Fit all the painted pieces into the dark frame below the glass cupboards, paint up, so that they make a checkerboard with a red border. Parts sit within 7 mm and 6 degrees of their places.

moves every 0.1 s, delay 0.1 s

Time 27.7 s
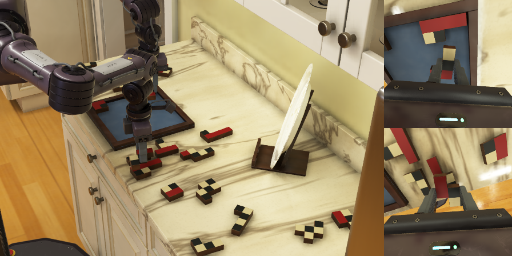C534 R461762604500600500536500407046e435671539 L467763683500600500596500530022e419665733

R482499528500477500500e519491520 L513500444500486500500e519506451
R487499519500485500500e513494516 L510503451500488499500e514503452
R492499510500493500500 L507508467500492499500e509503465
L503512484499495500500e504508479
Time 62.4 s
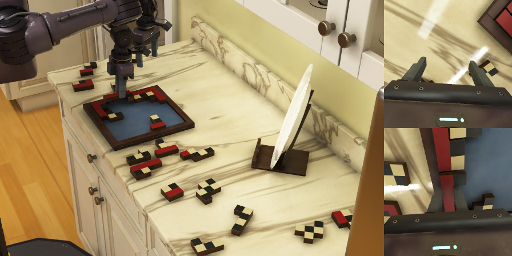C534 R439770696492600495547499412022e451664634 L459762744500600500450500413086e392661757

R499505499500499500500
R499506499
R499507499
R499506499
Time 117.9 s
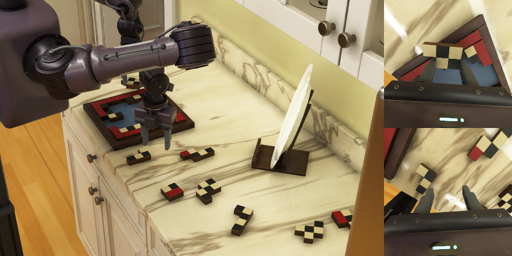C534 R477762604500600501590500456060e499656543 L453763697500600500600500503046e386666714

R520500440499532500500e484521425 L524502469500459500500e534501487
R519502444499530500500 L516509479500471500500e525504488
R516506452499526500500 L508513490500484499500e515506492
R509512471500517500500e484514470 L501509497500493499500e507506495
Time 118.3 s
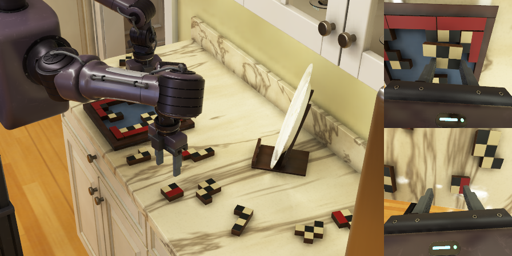C534 R486764579500600501561501421060e490664512 L461766687500600500589500546046e397668709

R503516487499508499500e494513489 L499503501
R500511496
R500503500 L498500501500500500500
hold
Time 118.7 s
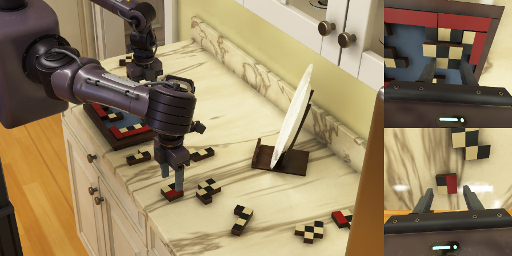C534 R487768576500600500556499417060e488668509 L461767687500600500588500548046e397669709

hold
hold
hold
R498499502 L498499501
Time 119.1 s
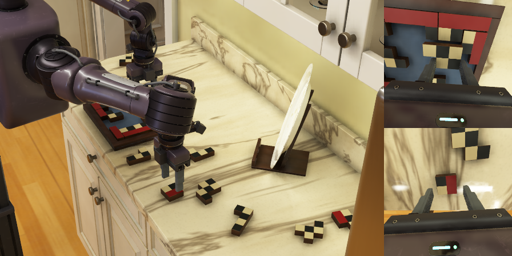C534 R487769575500600500556499417060e488668509 L461767687500600500588500548046e397669709

R498499503 L498499502
hold
R498499500
hold
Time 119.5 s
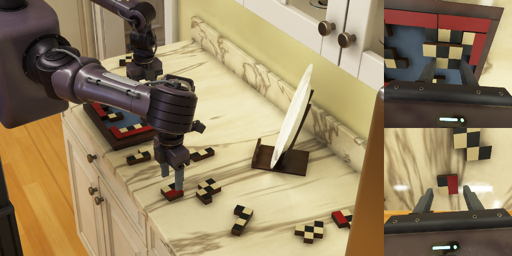C534 R486768576501600500556499417060e489668510 L461767688500600500588500548046e396669709

hold
L498500499
L498502498500499501500
L498504498
L499505499
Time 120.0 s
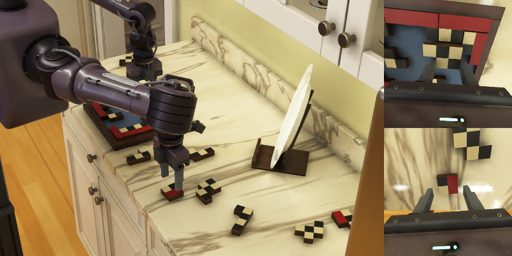C534 R486768576501600500556499417060e488668510 L461768687499600500587500548046e397669709

L499505500
L498504500
L498504500
L499504501
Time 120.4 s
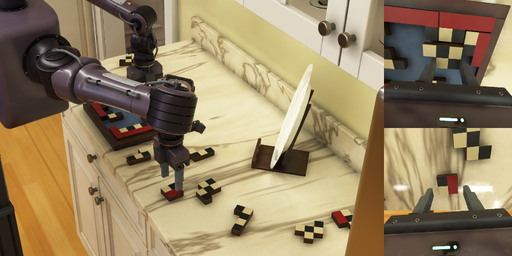C534 R486768576500600500556499417060e488668510 L461770687499600500587500548046e398670709

L499504501
L498504500
L498505500
L499505501
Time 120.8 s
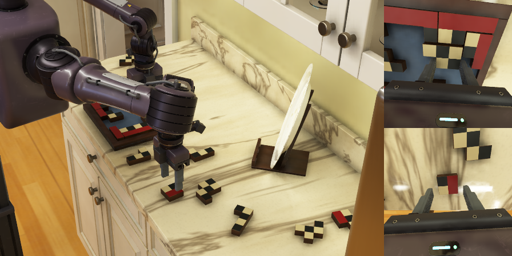C534 R486768576500600500556499417060e488668510 L461772687499600500587500548046e398672709

L499503500
hold
hold
R499508500501500500500
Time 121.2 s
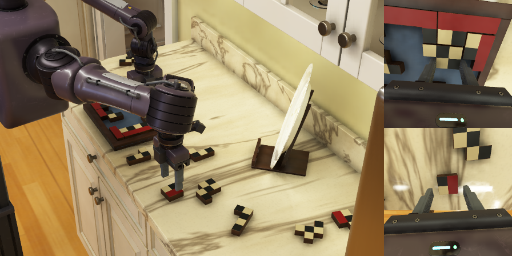C534 R486768576500600500556499417060e488668510 L461774687499600500587500548046e398672708

R499517500501500501500
R499518500e503510505 L499500501500501500500
R499515500500500500475 L499500501500501500510
R498508500 L499500501500500500506
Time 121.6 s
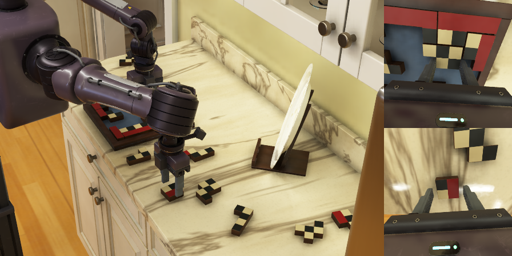C534 R486775576499600500556501417060e489671511 L461774687500600500588500548046e398673709

hold
R499499500
hold
hold
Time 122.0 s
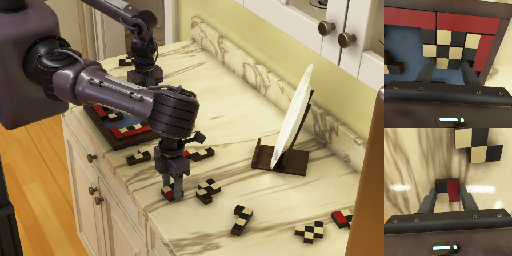C534 R486777576499600500556501417047e489671511 L461774687499600500588500548052e398673708

R499497500 L498497500
R499486500 L498487500e500491500
R498474502 L497476498500502499500
R498468510500496500500 L489474487500509499500
